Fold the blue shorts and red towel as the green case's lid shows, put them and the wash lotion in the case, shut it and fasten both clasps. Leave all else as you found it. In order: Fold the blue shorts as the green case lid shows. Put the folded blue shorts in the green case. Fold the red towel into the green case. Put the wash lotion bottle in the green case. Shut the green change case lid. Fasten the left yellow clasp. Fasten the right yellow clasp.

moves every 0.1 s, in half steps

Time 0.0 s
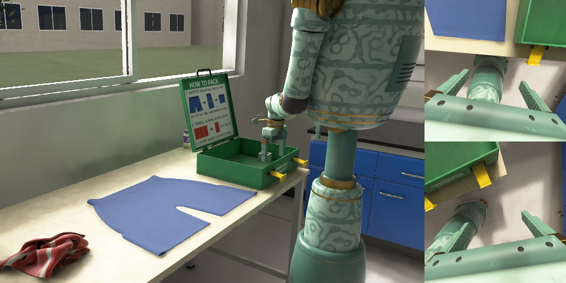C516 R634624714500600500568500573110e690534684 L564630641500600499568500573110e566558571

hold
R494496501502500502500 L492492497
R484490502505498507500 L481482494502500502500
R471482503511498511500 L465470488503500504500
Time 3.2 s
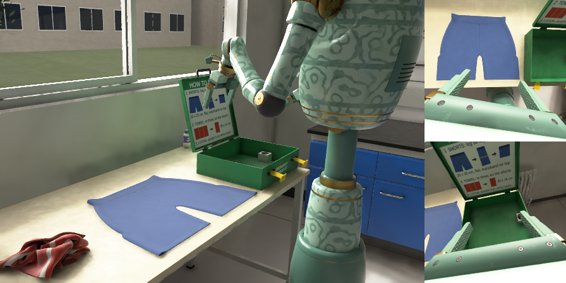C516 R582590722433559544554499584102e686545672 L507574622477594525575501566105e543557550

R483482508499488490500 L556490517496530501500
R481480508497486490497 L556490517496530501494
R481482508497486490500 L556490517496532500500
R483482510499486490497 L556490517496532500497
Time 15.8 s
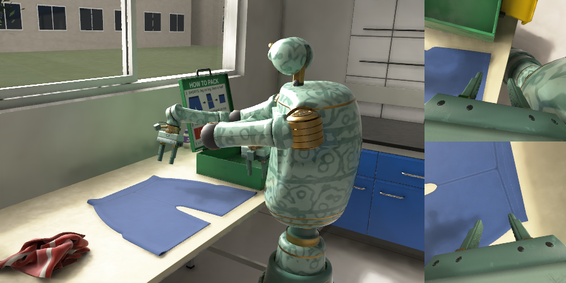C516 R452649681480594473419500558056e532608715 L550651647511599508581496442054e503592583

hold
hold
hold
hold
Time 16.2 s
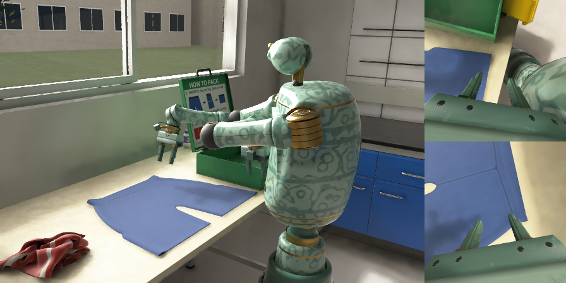C516 R451650681480594472419500558056e532608715 L549651647511599508581496442054e503592583

hold
L500500500500500500500
R500498498e500522486
Re500540470
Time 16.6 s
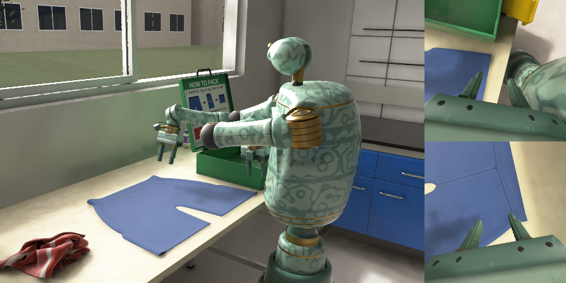C516 R451650681480594472419500558056e532610714 L549651647511599508581495441054e503592583

Re499546462
Re497544459
Re495542457
R500498500e494540453
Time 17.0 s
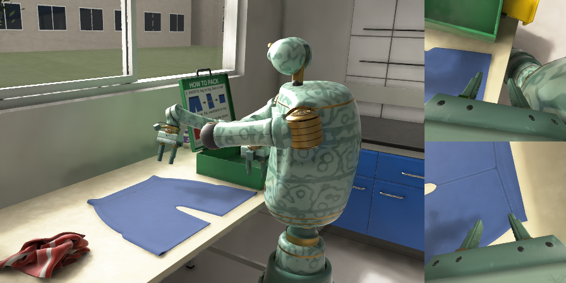C516 R451650681480594472419500558056e531619706 L549651647511599508581496442054e503592583

Re492536447
Re494528453
hold
R500500500
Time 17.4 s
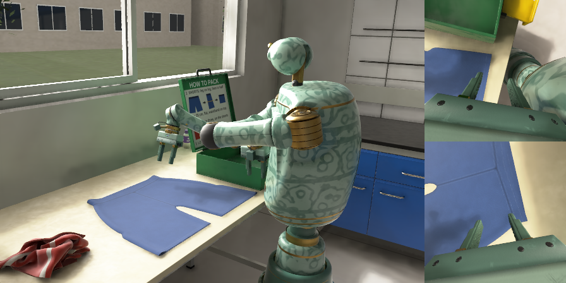C516 R451650681480594472419501558056e530625698 L549651647511599508581496441054e503592583

hold
hold
hold
R498508504502500500500 L497508506
R493518511 L494518513500500502500
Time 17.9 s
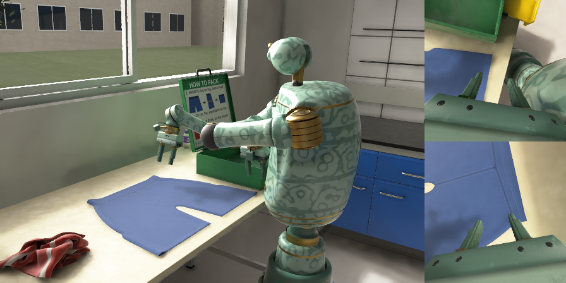C516 R451651682480594473419500558056e530624698 L549652648511599508581496441054e503592583

R488530519504500499500 L489528521
R483538524504500497500 L487536525501500504500
R481542526504500497500 L485540526
R481542526506500499500 L484540528501500504500
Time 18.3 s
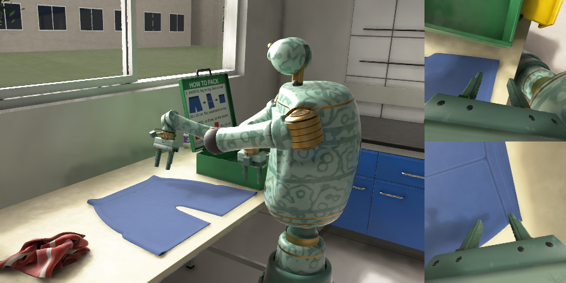C516 R447660687483595475419501558056e527623696 L546660654509599508581497441054e506597586

R481542526506500499500 L484538530501500504500
R483540526506500499500 L484538528501500504500e523542509
R485532522504502499500 L487530523e526556501
R488522515 L492522515502498502500e527552497
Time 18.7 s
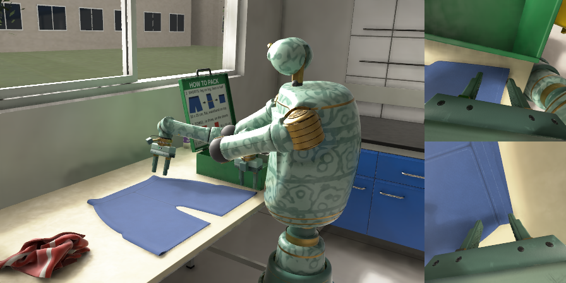C516 R443668692485596478419500558056e524620695 L543668659507599508581499441054e511605588

R493512507502500500500 L495512507e517530496
Le506512499
hold
hold
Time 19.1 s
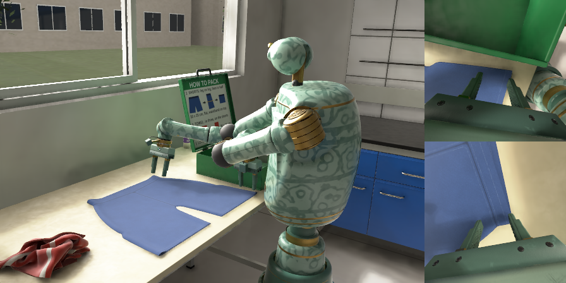C516 R443669693484597479419500558056e523619694 L542669660506599509581500442054e513609588

hold
hold
R502498498 L502498498
hold
R502498498
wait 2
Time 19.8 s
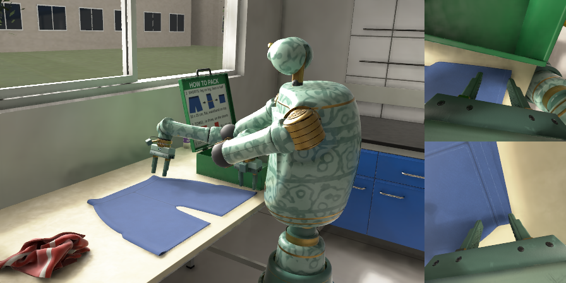C516 R443668693484597479419500558056e523619694 L542669659506599509581500442054e513609587

hold
R500500500
R500504500
R500506500
R500508500
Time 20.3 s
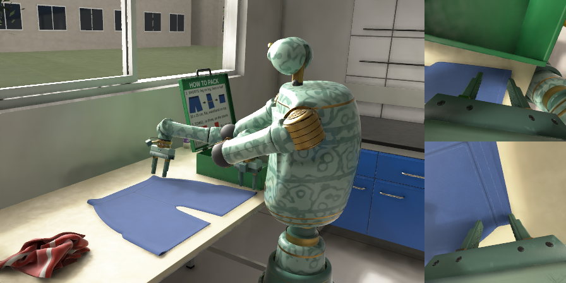C516 R443669693484597479419500558056e523619694 L542669659506599509581500442054e513609587

R500508500
R502508500
R502508500
R502508500
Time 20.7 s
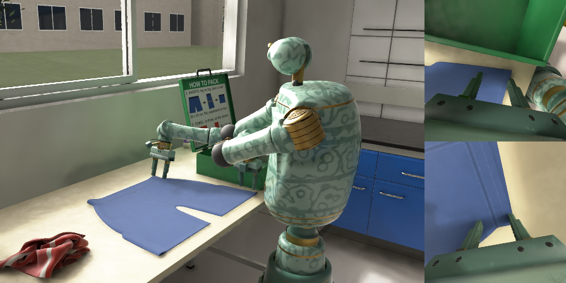C516 R443671693484597479419499558056e523619694 L542669659506599509581500442054e513609587

R500508500
R500508500
R500506500
R500506500500500500497
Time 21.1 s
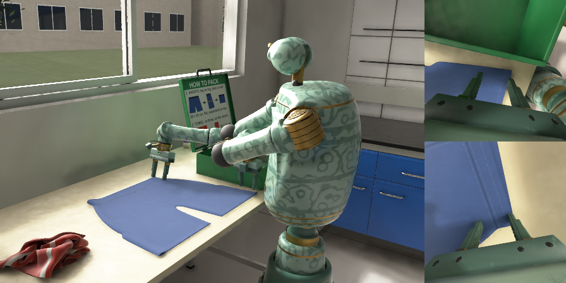C516 R443673693484597479419500558056e523619693 L542669659506599509581500442054e513609587

R500508500
R500510500
R500498500
R502498500
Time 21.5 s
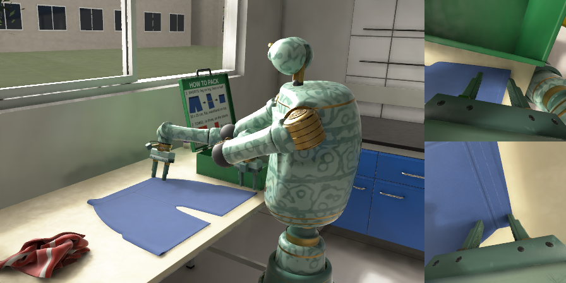C516 R443673693484597479419499558053e523619693 L542669659506599509581500442054e513609587

hold
hold
hold
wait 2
R502502498
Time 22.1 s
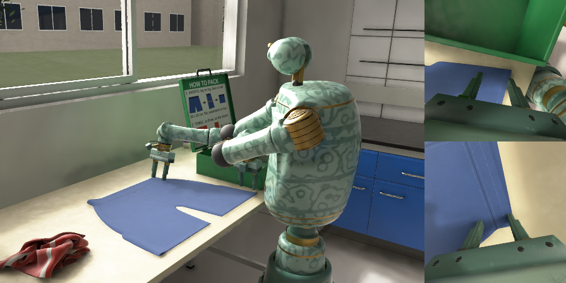C516 R443674693484597479419500558053e523619693 L542669659506599509581500442054e513609587

R502504498
hold
R500504500500500498496
R502504498
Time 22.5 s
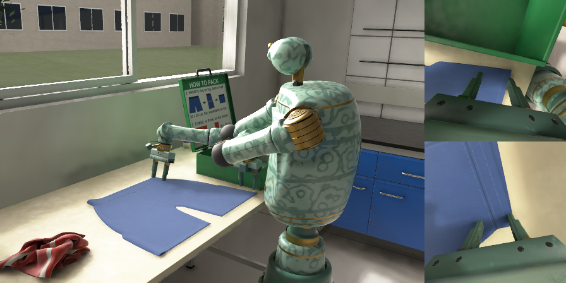C516 R443674693485597479419499558053e523619693 L542669659506599509581500442054e513609587

R504506497500500500490
R506506497
R506504497500500498495
R507504495
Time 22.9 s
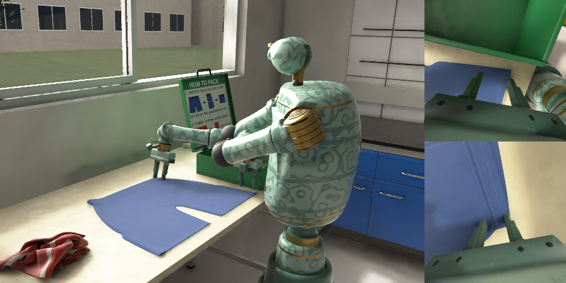C516 R443674692484597479419499558039e524620693 L542669659506599509581500442054e513609587

R507506495498500498495
R509506495
R509506495500500500494
hold
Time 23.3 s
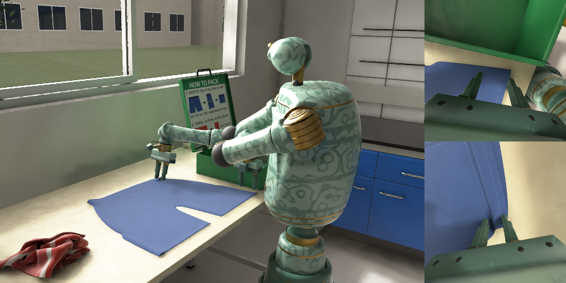C516 R444674692484597479419500558029e525622694 L542669659506599509581500442054e513609587

R506504497500500498495
R507506495
R507506495498500498495
R509506495
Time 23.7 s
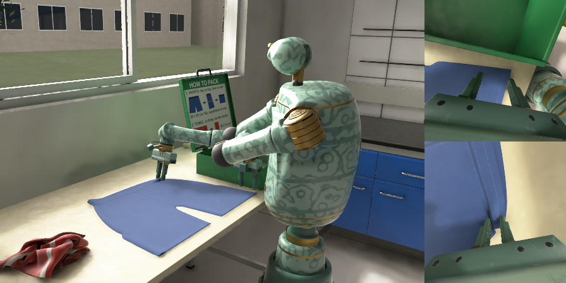C516 R445674691484597479419499559019e526622694 L542669659506599509581500442054e513609587

R509506495500500500494
R509506495
R507506495500498498495
R507506495
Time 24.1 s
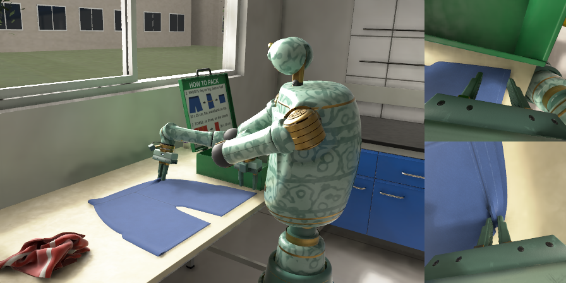C516 R446674690484597480419499558012e527624694 L542669659506599509581500442054e513609587

R507506495498500498494
R507506495498500500494
R507506495500500500495
R509506495500500498495
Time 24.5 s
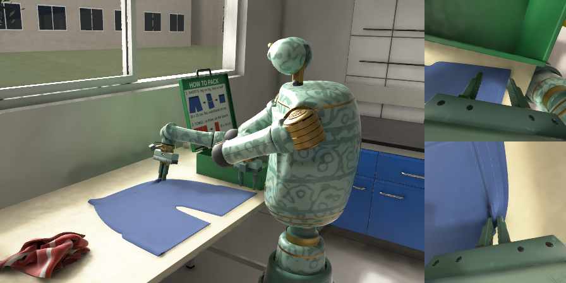C516 R447674690484597479419499559010e528625694 L542669659506599509581500442054e513609587

R509506495500500498495
hold
hold
R502504498
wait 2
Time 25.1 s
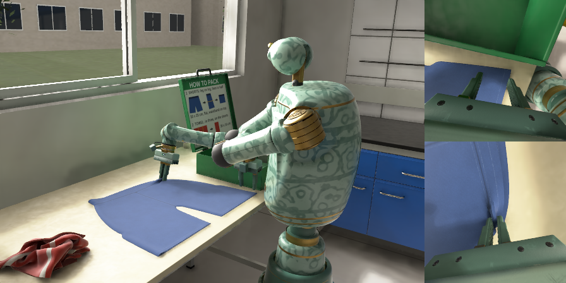C516 R448674689484597480419499559010e529625694 L542669659506599509581500442054e513609587

L500500500
L500504502
L500508502
L500510502
L500508502e508512499
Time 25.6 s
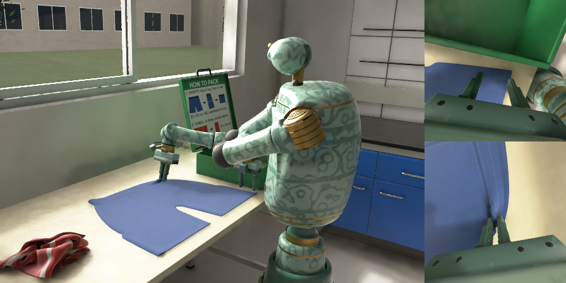C516 R448674689484597480419499559010e529625694 L542670660506599509581500442054e514610588

L500508502e508516499
L500508502e508514499
L500508502e508512499
L500508502e508512499
